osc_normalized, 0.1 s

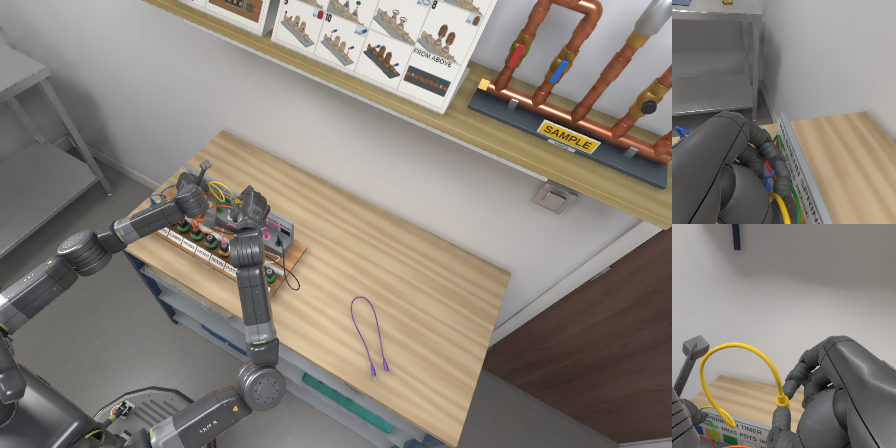R 674 -69 1173, 28 69 -67, 92 0 38, 2, tips 17 34 107, 18 56 109, 6 45 62, -11 43 56, -22 42 51. L 759 148 1020, 68 0 -73, 1 -100 1, 0, tips 16 -41 106, 20 -50 108, 7 -45 62, -10 -43 56, -22 -42 51. Base. Camera 205 -531 2035, 53 20 -83, 49 -87 10

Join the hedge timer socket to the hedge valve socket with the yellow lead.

[-0.002, 0.008, 0.133, -0.018, -0.086, -0.003, 1.00, 0.000, 0.000, 0.000, 0.000, 0.000, 0.000, 0.000, 0.000, 0.000, 0.000, 0.000, 0.000, 0.000, 0.000, 0.000, -0.023, -0.028, 0.078, -0.001, 0.000, -0.098, 1.00, 0.000, 0.000, 0.000, 0.000, 0.000, 0.000, 0.000, 0.000, 0.000, 0.000, 0.000, 0.000, 0.000, 0.000, 0.000, 0.000, 0.000, 0.000]
